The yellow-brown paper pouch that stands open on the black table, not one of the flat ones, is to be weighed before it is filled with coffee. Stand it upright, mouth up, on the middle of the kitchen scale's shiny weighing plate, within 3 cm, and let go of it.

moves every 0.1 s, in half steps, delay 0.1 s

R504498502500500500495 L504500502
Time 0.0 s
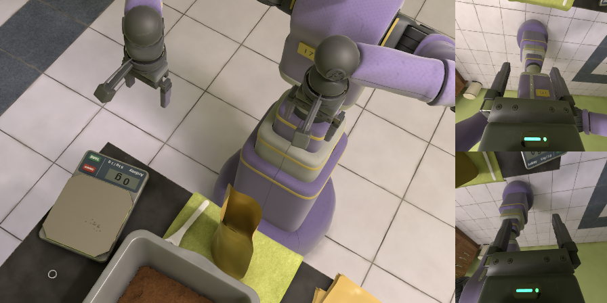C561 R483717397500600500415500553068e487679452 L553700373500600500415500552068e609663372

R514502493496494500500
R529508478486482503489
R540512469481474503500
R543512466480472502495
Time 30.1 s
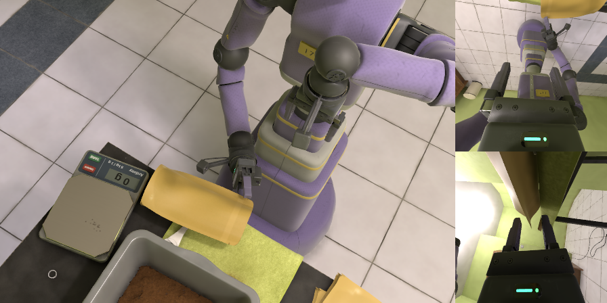C561 R536786373501475403490596475034e526759458 L554700373500600500415500552068e609663372

hold
hold
R501498503500500500466
hold
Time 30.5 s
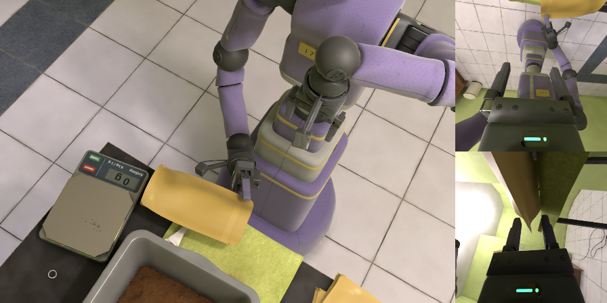C561 R536786371502476403490596475034e526759457 L554700373500600500415500552068e609663372

hold
hold
hold
hold
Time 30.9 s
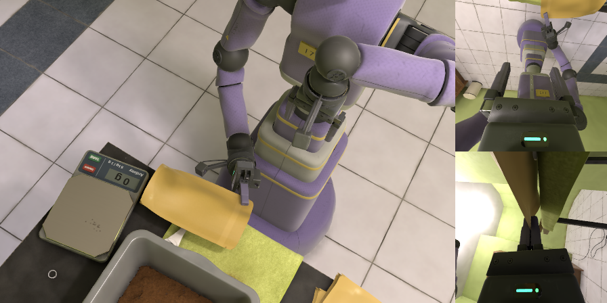C561 R536786371502476403490596476000e526759457 L554700373500600500415500552068e609663372

hold
hold
hold
hold
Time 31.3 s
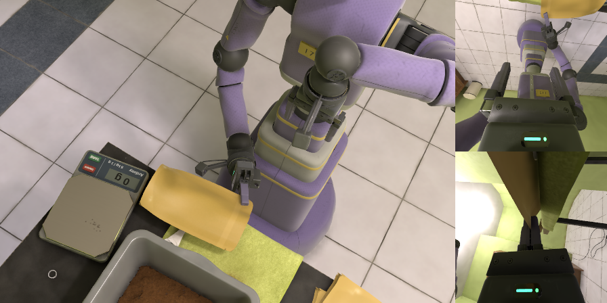C561 R536786371502476403490596476000e526759457 L554700373500600500415500552068e609663372

hold
hold
hold
hold
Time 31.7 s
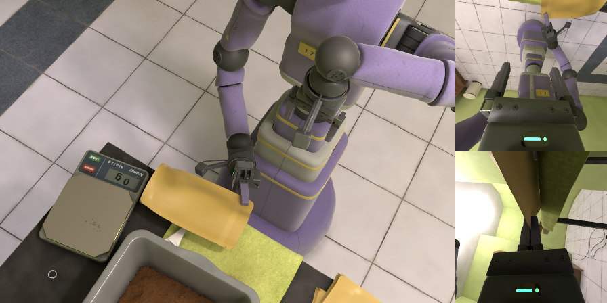C561 R536786371502476403490596476000e526759457 L554700373500600500415500552068e609663372

hold
hold
hold
hold
hold
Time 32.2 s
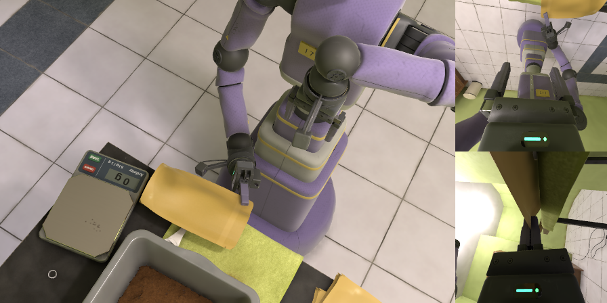C561 R536786371502476403490596476000e526759457 L554700373500600500415500552068e609663372

hold
hold
hold
hold
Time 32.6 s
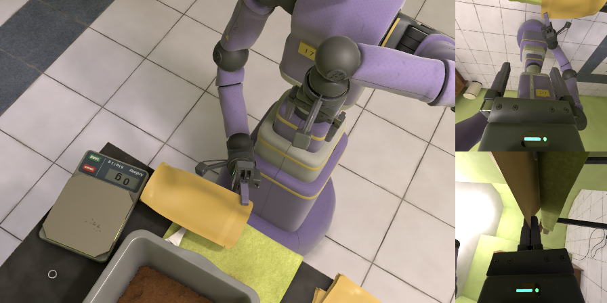C561 R536786371502476403490596476000e526759457 L554700373500600500415500552068e609663372

hold
hold
hold
hold
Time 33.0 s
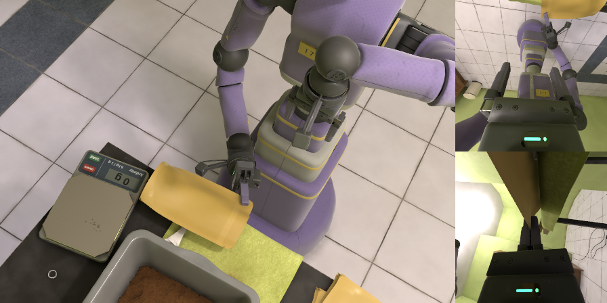C561 R536786371502476403490596476000e526759457 L554700373500600500415500552068e609663372

hold
hold
hold
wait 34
R504478502499500493500
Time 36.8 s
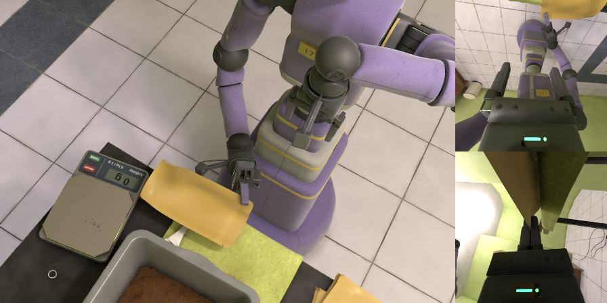C561 R536786371502476403490596476000e526759457 L554700373500600500415500552068e609663372

R506458501496498485500
R506448501494498480500
R504444500492498477500
R502440501491498476500
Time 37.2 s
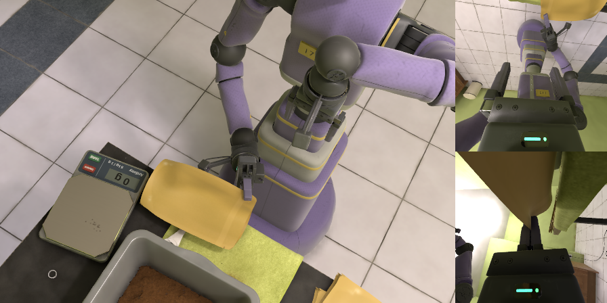C561 R537777371499473404502596473000e525758461 L554700373500600500415500552068e609663372

R497436503490498474500
R492432508489498471500
R487430510489496469500
R483430510489496469500
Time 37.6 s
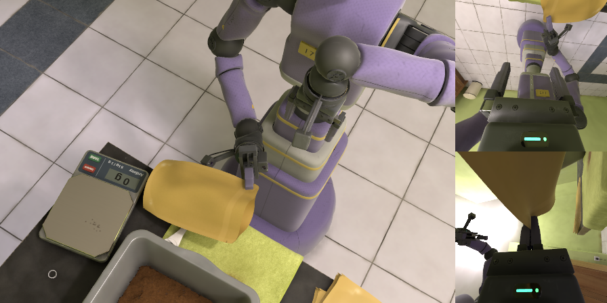C561 R536762372494467406523591466000e523758466 L554700373500600500415500552068e609663372

R477430512488498467500
R472430514486498466500
R467430516486498466500
R462434516487496464500
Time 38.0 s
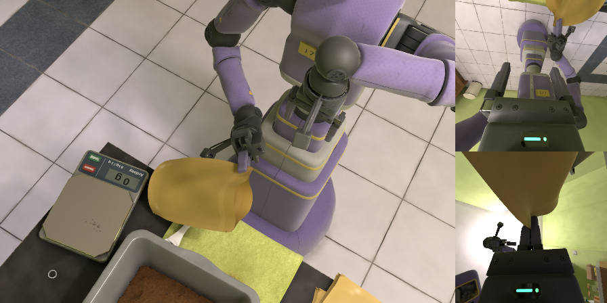C561 R530747374487462408546579461000e521756470 L554700373500600500415500552068e609663372

R457436518487496464500
R453440519488498467500
R450444520488498467500
R447450521488498467500
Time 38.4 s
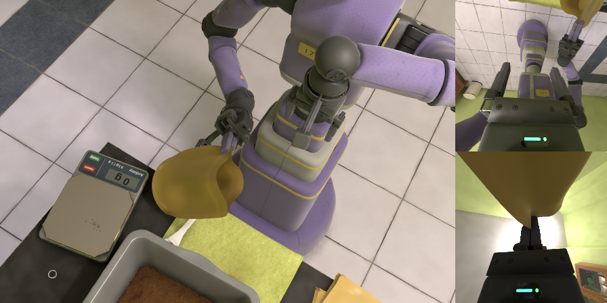C561 R520733377479459411567561457000e519755474 L554700373500600500415500552068e609663372

R446454520488498467500
R443458521488498468500
R438462523489498469500
R432468525490498472500
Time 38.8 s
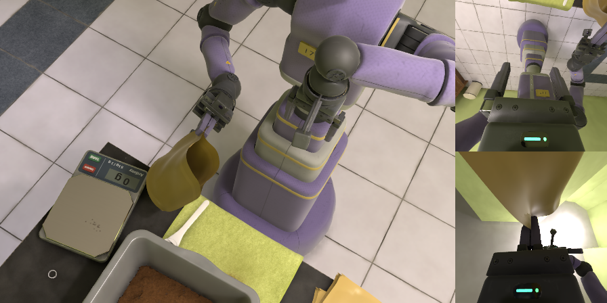C561 R507724381471459414581538455000e516753477 L554700373500600500415500552068e609663372

R428472525491500474500
R429478524492500477500
R430484522492500477500
R432492516494500480500
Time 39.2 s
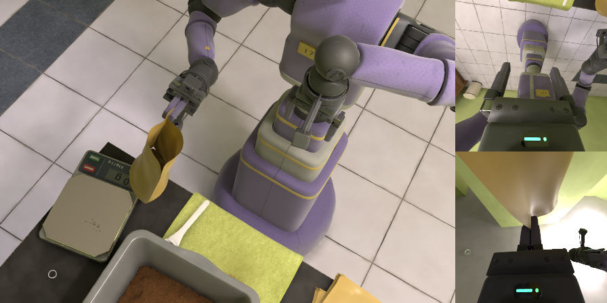C561 R491718386465460415587519455000e510748481 L553700373500600500415500552068e609663372

R433496508494500484500
R430498500496500485500
R428502495497500486500
R433504488498502490500
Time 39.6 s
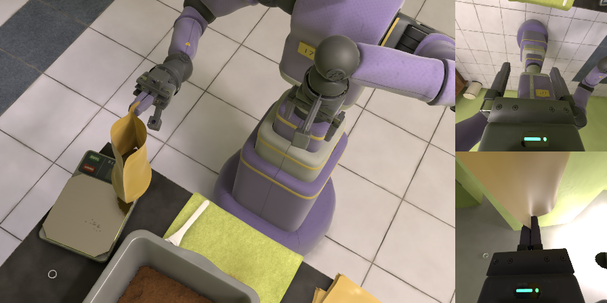C561 R475717387461462416589505455000e508746481 L553700373500600500415500552068e609663372

R443504482496502494500
R458508477e532536427
R470512474501502498500e543540412
R475514472e538528412
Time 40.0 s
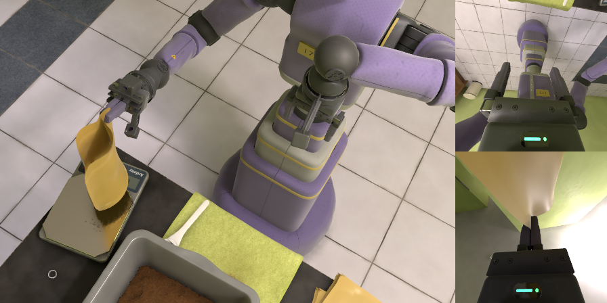C561 R463718382458462417589501455000e510751469 L553700373500600500415500552068e609663372

R480514472e521510426
R480516472e510498437
R481514472e506494446
R492506483e502494466
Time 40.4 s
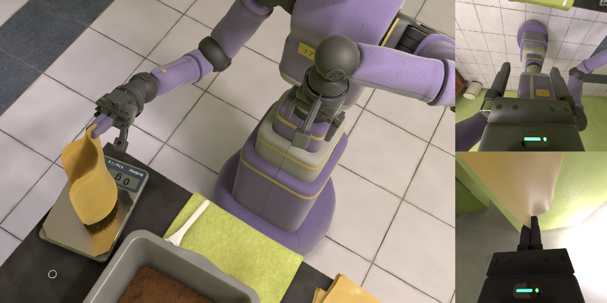C561 R458722375458462418589500455000e517755454 L553700373500600500415500552068e609663372

Re499498487
hold
R501498503
hold
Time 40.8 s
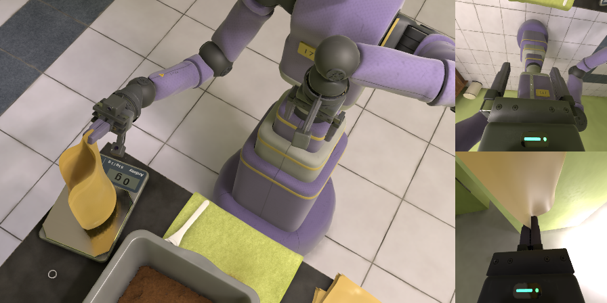C561 R457722374458462418589500454000e517754450 L554700373500600500415500552068e609663372

hold
hold
hold
R506496502
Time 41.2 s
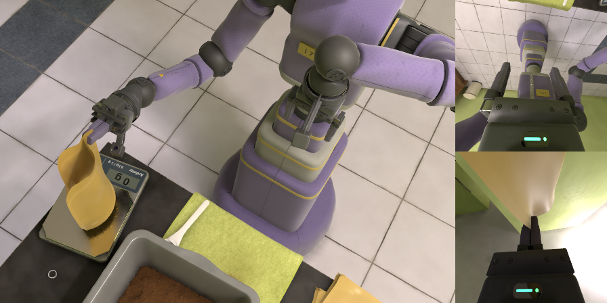C561 R457722374458462418589500454000e517754450 L554700373500600500415500552068e609663372

hold
R504496502
R504496502
hold
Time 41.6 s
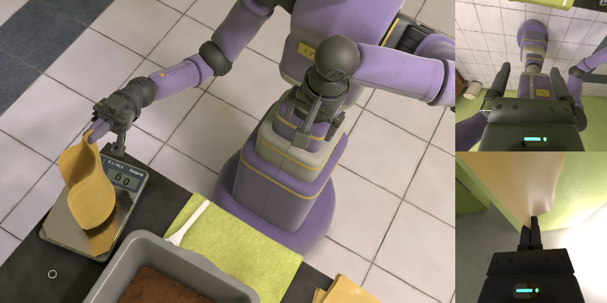C561 R457722374458462418589500454000e517754450 L554700373500600500415500552068e609663372

hold
hold
hold
hold
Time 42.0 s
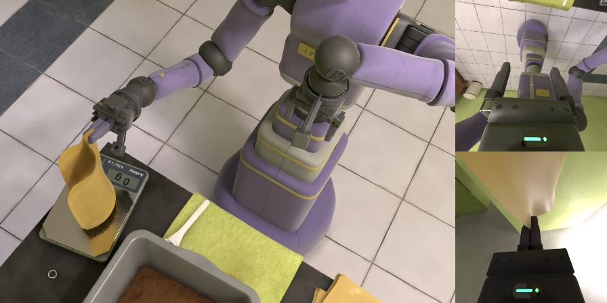C561 R457722374458462418589500454000e517754450 L554700373500600500415500552068e609663372

hold
hold
hold
hold
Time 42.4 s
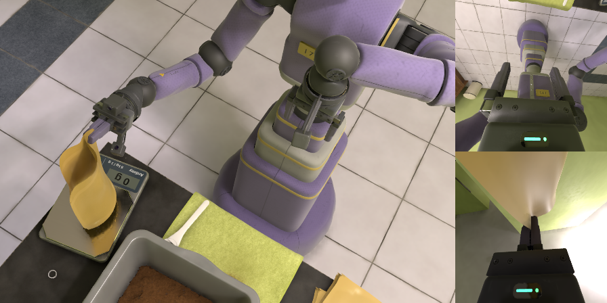C561 R457722374458462418589500454000e517754450 L554700373500600500415500552068e609663372

hold
hold
hold
hold
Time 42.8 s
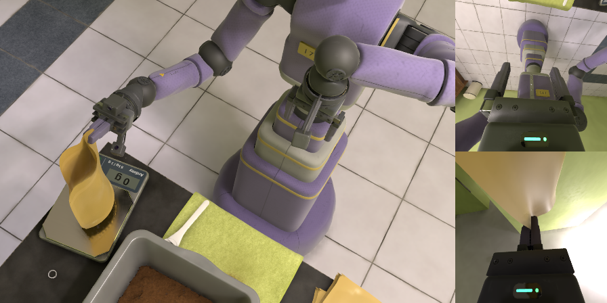C561 R457722374458462418589500454000e517754450 L554700373500600500415500552068e609663372

hold
hold
hold
hold
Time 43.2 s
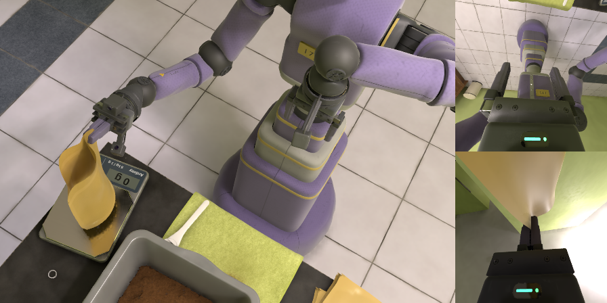C561 R457722374458462418589500454000e517754450 L554700373500600500415500552068e609663372

hold
hold
hold
hold
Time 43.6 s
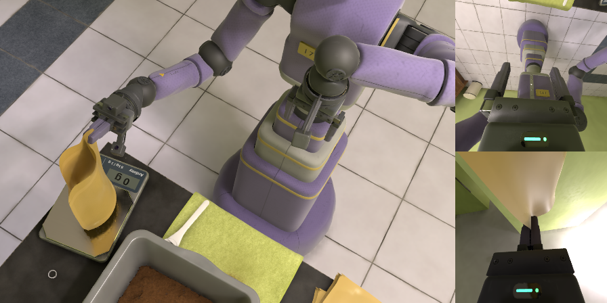C561 R457722374458462418589500454000e517754450 L554700373500600500415500552068e609663372

hold
hold
hold
hold
